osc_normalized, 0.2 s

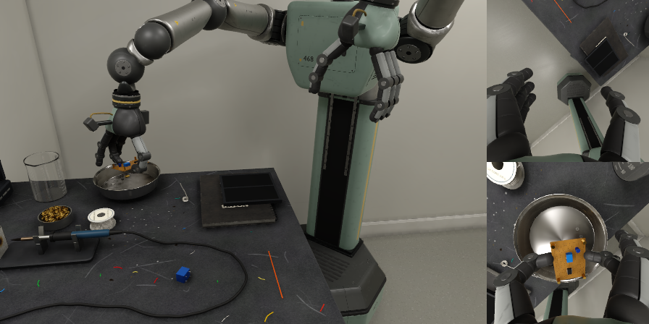R 761 -179 51, 14 -1 -99, 0 -100 1, 43, tips 0 -30 129, 23 79 144, 0 31 131, -23 78 145. L 613 273 267, 5 -16 -99, -6 -99 16, 109, tips 0 64 145, 23 -62 147, 0 -62 147, -23 -62 147. Camera 1200 501 433, -72 -55 -43, -61 79 0

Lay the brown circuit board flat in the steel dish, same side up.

[-0.021, 0.010, 0.107, 0.007, -0.033, 0.001, 0.55, 0.000, 0.000, 0.000, 0.000, 0.000, 0.000, 0.000, 0.000, 0.000, 0.000, 0.000, 0.000, 0.059, -0.122, -0.048, -0.137, -0.048, -0.050, -0.47, 0.000, -0.020, 0.001, 0.000, 0.044, 0.000, 0.000, 0.044, 0.000, 0.000, 0.044, 0.000]
